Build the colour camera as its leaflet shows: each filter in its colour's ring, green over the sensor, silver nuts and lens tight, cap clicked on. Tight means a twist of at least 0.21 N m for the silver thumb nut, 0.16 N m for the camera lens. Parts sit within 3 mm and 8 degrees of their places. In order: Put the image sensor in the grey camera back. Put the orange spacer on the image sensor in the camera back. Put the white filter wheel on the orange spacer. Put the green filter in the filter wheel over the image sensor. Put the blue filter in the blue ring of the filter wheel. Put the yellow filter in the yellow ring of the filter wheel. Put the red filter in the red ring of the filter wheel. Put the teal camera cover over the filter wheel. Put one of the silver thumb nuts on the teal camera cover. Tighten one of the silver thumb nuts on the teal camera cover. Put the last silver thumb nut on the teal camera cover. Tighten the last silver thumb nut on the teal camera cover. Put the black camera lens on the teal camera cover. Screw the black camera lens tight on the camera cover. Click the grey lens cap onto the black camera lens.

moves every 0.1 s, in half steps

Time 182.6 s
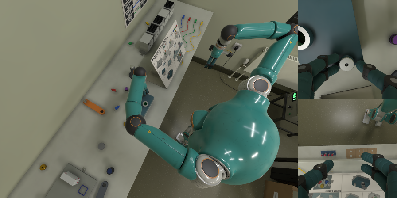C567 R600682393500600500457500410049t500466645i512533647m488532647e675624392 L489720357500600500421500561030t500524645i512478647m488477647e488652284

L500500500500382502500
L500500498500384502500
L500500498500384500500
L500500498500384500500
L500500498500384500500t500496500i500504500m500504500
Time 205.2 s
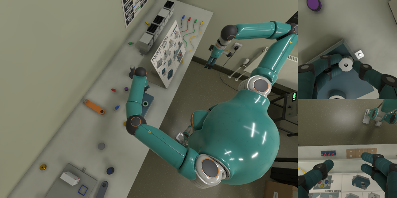C567 R600682393500600500457500410049t500466645i512533647m488532647e675624392 L490721357500600500589500546017t500517644i512482646m488484646e488653284

L500500500500500500500
hold
L500500500500498500500
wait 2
Lt500475488i500522491m500519492
Lt500488496i500510497m500509497
L500498500t500501500i500500501m500499500
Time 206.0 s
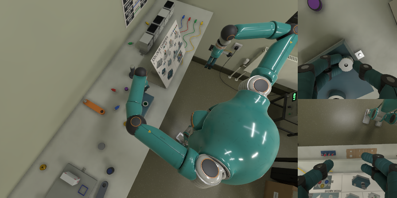C567 R600682393500600500457500410049t500466645i512533647m488532647e675624392 L490721357500600500588500548017t500517645i512482646m488484646e488653284

Lt500502500i500498500m500498500
Lt500503500i500498500m500497500
Lt500503499i500497499m500497499
Lm500498500
Lt500501500
Lt500501500i500499500m500498500
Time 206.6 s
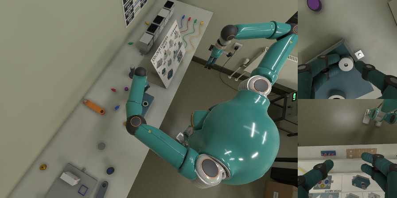C567 R600682393500600500457500410049t500466645i512533647m488532647e675624392 L490721357500600500588500547027t500522644i512478646m488479646e488653284

Lt500502501m500498500
Li500499501
hold
Li500499500
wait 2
L500492500m500499500
L500482500
L490470487t500501500
L478464466500496500500
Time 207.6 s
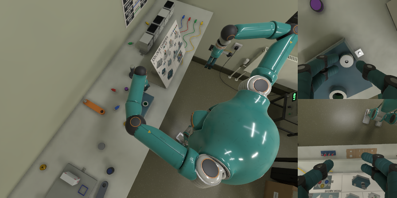C567 R600682393500600500457500410049t500466645i512533647m488532647e675624392 L489717356500600500588500547030t500524645i512476646m488477646e487651282

L455468441500492500500
L434480419500490500500t500502500i500498500m500498500
L425490410500488498500t500508500i500491500m500491500
L423496409500486498500t500508500i500492500
L421500409500486500500
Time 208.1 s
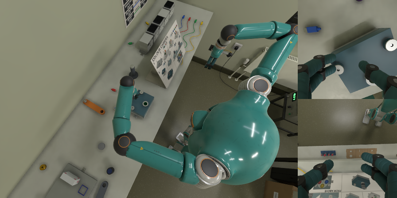C567 R600682393500600500457500410049t500466645i512533647m488532647e675624392 L472712335500600500583500556043t500531645i512470646m488470646e477647261

L421500409498488500500
L422500407498488500500
L424500404500486500500
L434500399500486500500
L445500394500488500500
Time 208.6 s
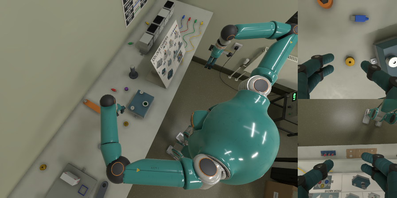C567 R600682393500600500457500410049t500466645i512533647m488532647e675624392 L451712308500600500575500566048t500533645i512468646m488468646e474646238

L460502388500488500500
L474500384500486500500e515478408
L486500381500486500500
L496500380500488498500
L502502379498488498500
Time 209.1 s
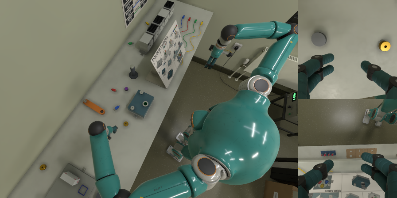C567 R600682393500600500457500410049t500466645i512533647m488532647e675624392 L445712275500600500566500575048t500533645i512468646m488468646e479641211

L504498379498486500500
L504502381500486500500
L502506381500488498500
L502522385500488498500
L499542391500486500500
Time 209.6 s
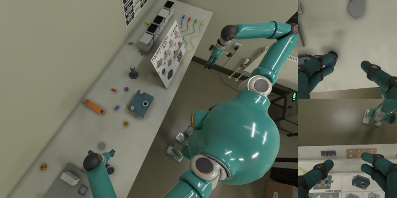C567 R600682393500600500457500410049t500466645i512533647m488532647e675624392 L446714242500600500556500583048t500533645i512468646m488468646e493633190

L499554422500490500500
L497556460500494500500
L496540486
hold
L500502500
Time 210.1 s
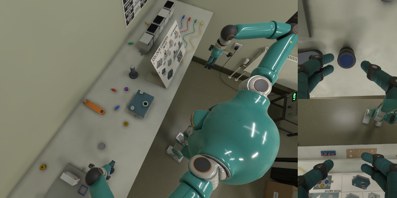C567 R600682393500600500457500410049t500466645i512533647m488532647e675624392 L445725231500600500552500586048t500533645i512468646m488468646e495633187

hold
hold
L500512500500498500500
L502528500
L502534500
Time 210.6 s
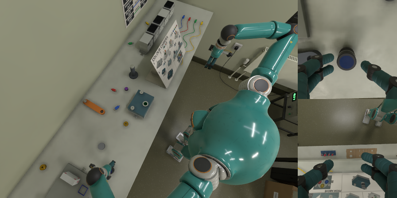C567 R600682393500600500457500410049t500466645i512533647m488532647e675624392 L445728231500600500551500586048t500533645i512468646m488468646e494634187

L500526500
L500514500
L500506500
hold
Lt500499500i500501500m500501500
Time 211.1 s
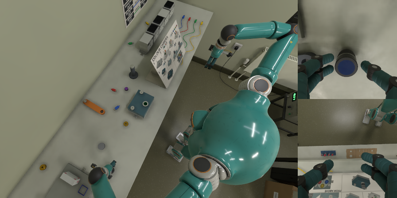C567 R600682393500600500457500410049t500466645i512533647m488532647e675624392 L445732231500600500551500586048t500533645i512468646m488468646e493636188

Lt500490500i500510500m500509500
Lt500488500i500512500m500511500
Lt500490500i500511500m500511500
Lt500496499i500503499m500503500
Lt500484494i500512496m500510497
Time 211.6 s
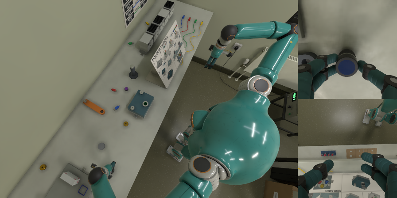C567 R600682393500600500457500410049t500466645i512533647m488532647e675624392 L445732231500600500551500586031t500525646i512476647m488476647e493636188

Lt500473487i500521492m500518493
Lt500471486i500523491m500521492
Lt500470486i500526490m500523491
Lt500474489i500524491m500521493
Lt500480492i500520493m500516494
hold
L505482511500496500500
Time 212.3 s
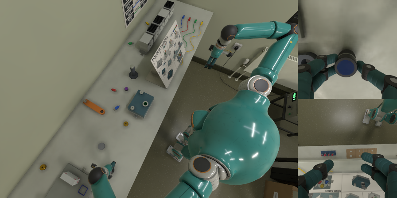C567 R600682393500600500457500410049t500466645i512533647m488532647e675624392 L446732231500600500550500586028t500522644i512476647m488477646e493636188

L514460529500490500500m500516495
L525452555500468500500
L536458578498440500500t500477491i500522493m500518494
Re500502500 L541464592498426500500t500474489i500524491m500521493e479502527
L544470597500422498500t500471487i500526490m500523492e474506533
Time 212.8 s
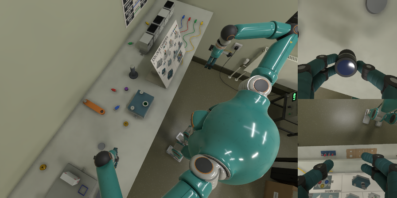C567 R600682393500600500457500410049t500466645i512533647m488532647e675624392 L454721250500600500506500600028t500522645i512476647m488478646e491634191

L544474597500422500500t500471486i500527489m500523491e471508540
L544476595500422500500
L544476595500422500500
L546478597500420498500
L544476599500420500500
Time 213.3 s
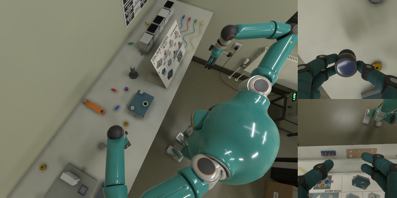C567 R600682393500600500457500410049t500466645i512533647m488532647e675624392 L467714277500600500436500577028t500522644i512476646m488478646e482638205

L544476597500422500500
L546476597500422500500
L546478595500420500500
L544478595500420500500e483500593
L544476597500420500500e489494596
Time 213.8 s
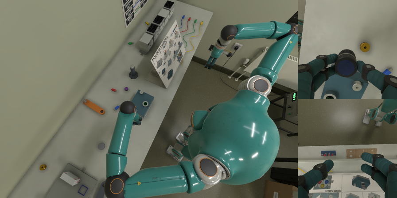C567 R600682393500600500457500410049t500466645i512533647m488532647e675624392 L479708304500600500401500513028t500522644i512476646m488478646e475641228

L544476597500422500500
L544476597500422500500
L546480597500420500500
L546484595500422502500
L538494582502436502500
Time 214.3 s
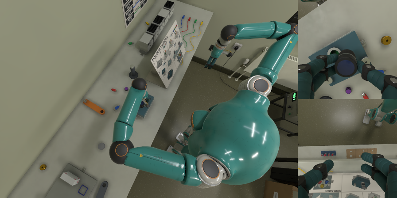C567 R600682393500600500457500410049t500466645i512533647m488532647e675624392 L491702331500600500418500443028t500522644i512476646m488478646e477640256

L527504559502456500500
L516508532500476500500
hold
L500500500502498500500
hold
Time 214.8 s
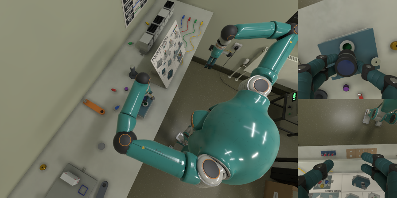C567 R600682393500600500457500410049t500466645i512533647m488532647e675624392 L494704337500600500428500430028t500522644i512476646m488478646e479641265

hold
L503508496
L509520491
L511526489
L509526491
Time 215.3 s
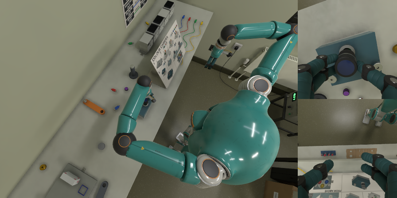C567 R600682393500600500457500410049t500466645i512533647m488532647e675624392 L496708336500600501428500431028t500522644i512476646m488478646e478643264

L503522496
L502516500
L500510500
L500506500
hold
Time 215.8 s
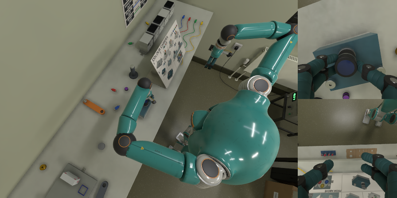C567 R600682393500600500457500410049t500466645i512533647m488532647e675624392 L496712335500600501428500431028t500522644i512476646m488478646e478645263

L500502500
L500502500
L500504500
hold
hold
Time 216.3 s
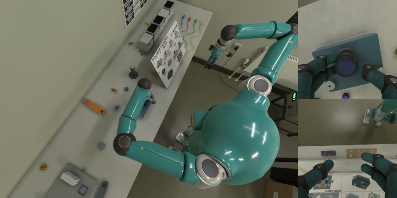C567 R600682393500600500457500410049t500466645i512533647m488532647e675624392 L496712335500600501428500431028t500522645i512477646m488478646e478645263

L502498502500548500500
L500498502500596500500t500476490i500522492m500518493
L500498502500610500500t500480493i500518494m500515495e500496504
L500498502500612500500t500483495i500516495m500513496
L500500502500612502500t500485496i500514496m500511497
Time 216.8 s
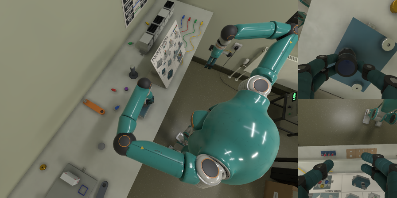C567 R600682393500600500457500410049t500466645i512533647m488532647e675624392 L496712336501600500401501512029t500523645i512477646m488478646e478645264

L500500500500612502500t500486496i500513496m500510497
L500500500500612500500t500487496m500509497
L500500500500614498500t500488496i500512496
L500500500500614500500t500489496m500508497
L500500500500612500500t500489497m500508498
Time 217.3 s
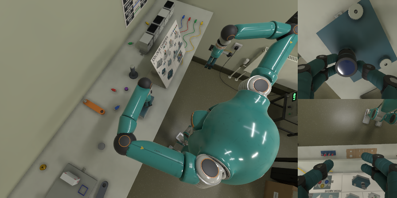C567 R600682393500600500457500410049t500466645i512533647m488532647e675624392 L496712336500600500464500593029t500523645i512476646m488477646e478647264

L500500500500612500500e500496502
L498500500500612500500t500490497i500511497
L498500500500612500500m500508498
L498500502500612500500
L498500502500612500500m500507498
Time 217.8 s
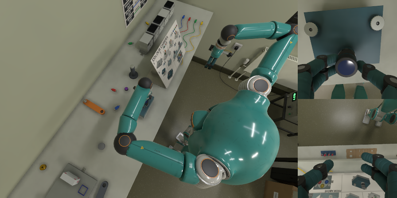C567 R600682393500600500457500410049t500466645i512533647m488532647e675624392 L497712335500600500565500576030t500524645i512476647m488477646e478647264

L498500502500612500500
L498500502502612500500
L498500502502614500500
L498500502500614500500e500496500
L498500502500612500500
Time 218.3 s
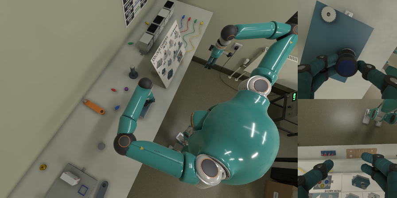C567 R600682393500600500457500410049t500466645i512533647m488532647e675624392 L497712335500600499598500480030t500524646i512477646m488477646e478647264

L500500502500612498500
L500500502502614498500
L500500502502612500500
L500500502502612500500t500492498i500508498m500505499
L500500502500614500500t500497499i500503499m500502499
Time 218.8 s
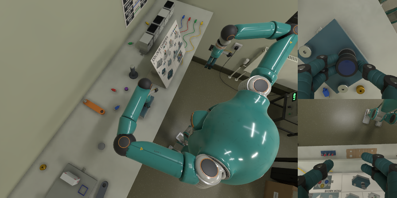C567 R600682393500600500457500410049t500466645i512533647m488532647e675624392 L496712335500600500529500404030t500524646i512477647m488477646e478648263

L500500502500606500500t500501500i500499500m500499500e502496502
L500500502500564500500t500502500i500498500m500498500
L502500500500522500500t500503500i500497500m500496500
Lt500503500i500496500m500496500
Li500497500
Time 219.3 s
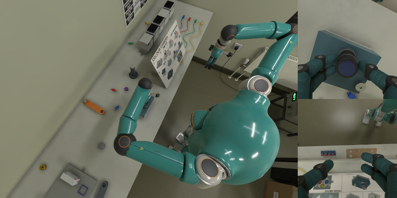C567 R600682393500600500457500410049t500466645i512533647m488532647e675624392 L496712335500600500489500401038t500529646i512473647m488473646e478647264

L498500500500492500500
L500498500500450500500m500499500
L502496500500406500500
L502498502500388500500
L500500502500384500500
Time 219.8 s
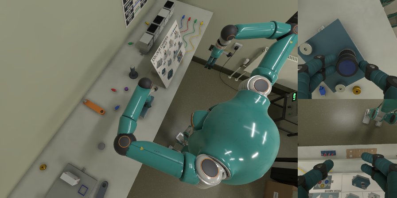C567 R600682393500600500457500410049t500466645i512533647m488532647e675624392 L497712335500600500556500417040t500529646i512472647m488472646e478648264

L500500500500382500500
L502500500500382500500e500492502
L502500502500384500500
L500500502500384502500
L500500502500384500500
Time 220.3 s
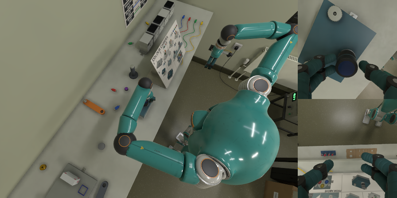C567 R600682393500600500457500410049t500466645i512533647m488532647e675624392 L497712336500600500599500514040t500529646i512472647m488472646e478647264

L500500500500384500500
L498500500498382500500
L498500500498382500500
L500500502500384500500e500492502
L498500502500384502500
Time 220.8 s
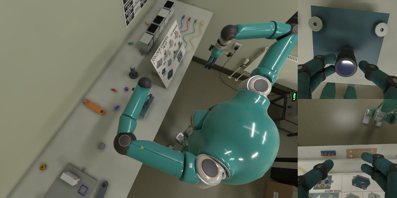C567 R600682393500600500457500410049t500466645i512533647m488532647e675624392 L497712336500600500531500595040t500529646i512472647m488472646e478646264

L498498500500382502500
L498500500500384500500
L498500500500384500500
L500500500500384500500
L500500498500384500500
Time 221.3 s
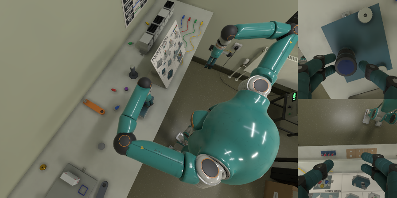C567 R600682393500600500457500410049t500466645i512533647m488532647e675624392 L496712336500600500428500570040t500529646i512472647m488472646e478646264

L500500498500382500500
L500500498500382500500e500492500
L500500498500384500500
L498500498498384500500
L500500498498382500500t500495500i500504500m500503501
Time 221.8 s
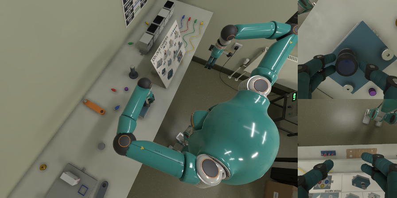C567 R600682393500600500457500410049t500466645i512533647m488532647e675624392 L496712335500600500406500466040t500529646i512472647m488472646e478645264

L500502500500382500500t500494500i500505500m500504501
L500504500500392502500t500494500i500505500m500505500
L500502498500434500500t500499500i500505500m500506500
L502500500500476500500t500498499i500501499m500501499
Lt500493498i500503499m500504499
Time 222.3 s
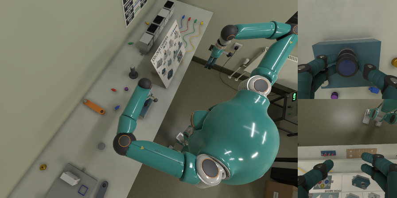C567 R600682393500600500457500410049t500466645i512533647m488532647e675624392 L496712335500600500445500416032t500526646i512476647m488476647e478645264

Lt500488496i500506498m500506498
L500500500500510500500t500487496i500508498m500508498
L500500500500550500500
L500498502500594500500i500509498m500508498
L500500502500614498500e502496502
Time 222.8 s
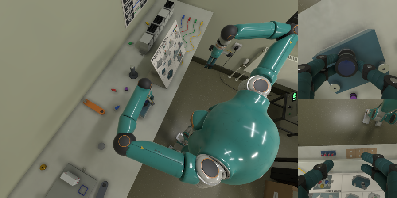C567 R600682393500600500457500410049t500466645i512533647m488532647e675624392 L496713335500600500413500452030t500524645i512476646m488477647e478645264

L500500502500616498500
L500500502500616500500
L500500502500618500500
L500498502500618500500
L500500502500616500500
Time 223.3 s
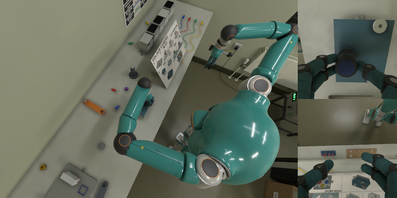C567 R600682393500600500457500410049t500466645i512533647m488532647e675624392 L496713336500600500418500557030t500524645i512476647m488477647e478646264

L500500502502616500500
L500498500502616500500
L500500500500618500500
L500500500500618500500
L500498500500616500500e500496502
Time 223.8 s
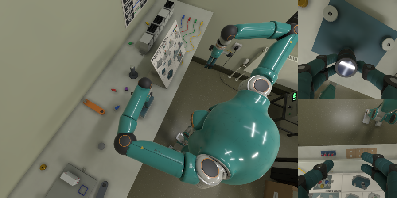C567 R600682393500600500457500410049t500466645i512533647m488532647e675624392 L497713336500600500515500599030t500523645i512476647m488477647e478647264

L500500500500616500500
L500500500500618500500
L500500500500618500500
L498500500500616498500
L498500500500616498500
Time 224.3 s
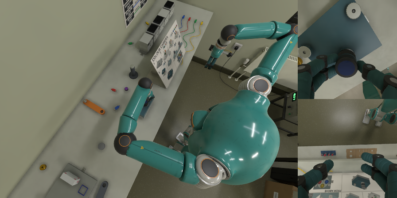C567 R600682393500600500457500410049t500466645i512533647m488532647e675624392 L497713335500600499595500530030t500524645i512476647m488477647e478647264

L498500500502618500500
L498500500502618500500
L498500502500616500500e500494500
L498500502500616498500
L498498502500618498500
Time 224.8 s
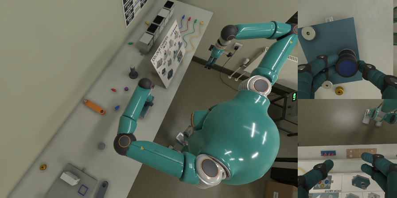C567 R600682393500600500457500410049t500466645i512533647m488532647e675624392 L496713335500600500569500427030t500524646i512477647m488477647e478647264

L500500502500618500500t500491497i500506498m500506498
L500500502502616500500t500497499i500502499m500502499
L500498502500608498500t500501500i500499500m500499500
L500500500500568500500t500502500i500497500m500497500
L500500500500524500500t500503500i500496500m500496500
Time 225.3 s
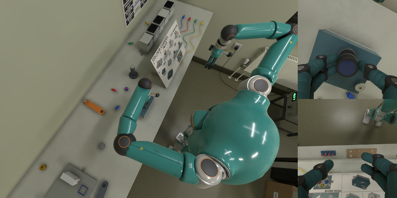C567 R600682393500600500457500410049t500466645i512533647m488532647e675624392 L496713335499600500490500401034t500527646i512475646m488476647e478648264

L500500500t500503500i500496500m500496500
L500500500500500500500m500496500
L500500500500492500500m500498500
L502498500500450500500
L502496500500406500500
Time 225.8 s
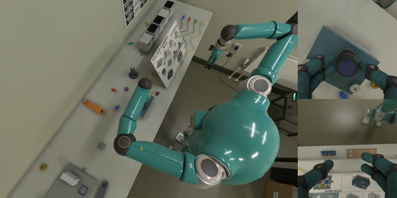C567 R600682393500600500457500410049t500466645i512533647m488532647e675624392 L496712335500600500516500401040t500529646i512471647m488472647e478648264

L502498500500388500500e500490502
L500500500500384500500
L500500502500382500500
L500498502500382500500
L502500500498384500500
